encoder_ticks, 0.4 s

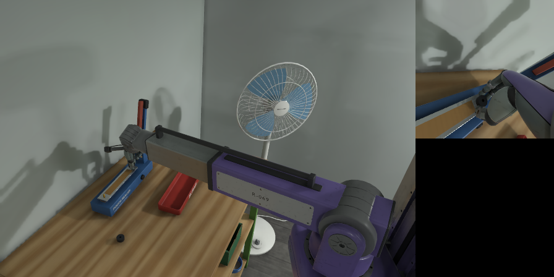R joints 30 86 215 -28 -59 51, 715 -453 83, 0 0 -100, 30 -95 0, 21, tips 15 28 122, 24 64 123, 6 65 122, -8 31 79, -18 32 71. Torso joints 646. Base. Camera 385 493 860, 3 -83 -56, -100 -6 4
2394,3023,215,1733,1381,2631,21,15,28,122,24,64,123,6,65,122,-8,31,79,-18,32,71,646,0,0,2048

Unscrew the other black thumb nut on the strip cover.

2437,3021,199,1934,1492,2251,3,17,49,115,22,54,120,6,57,119,-8,30,75,-17,31,67,646,0,0,2048
